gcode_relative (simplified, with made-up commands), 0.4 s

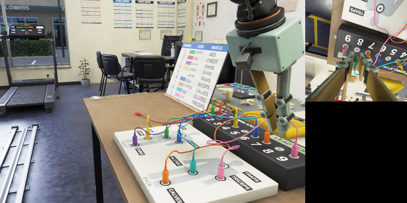R 929 -683 916, 41 8 -91, -18 98 1, 12. Base. Camera 454 -1122 1117, 33 91 -25, 94 -34 0

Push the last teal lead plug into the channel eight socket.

G91 G1 X0.8 Y0.3 Z-10.2 A0.0 B0.0 C0.0 S0.0
